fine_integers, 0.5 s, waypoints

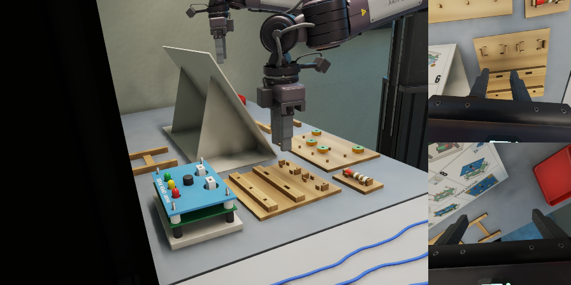R 429 -112 212, 0 0 -100, 0 -100 0, 110. L 282 327 84, 1 1 -100, -31 95 1, 36. Base. Camera 334 938 322, 13 -93 -36, -99 -10 -9
42916,-11178,21195,31399,-2,-40,11000,28215,32711,8350,-4829,30877,139,3551,0,0,0

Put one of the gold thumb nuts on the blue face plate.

42897,-11168,21193,31399,-1,-26,11000,17820,22078,6000,530,33175,83,3551,5,-1,-1
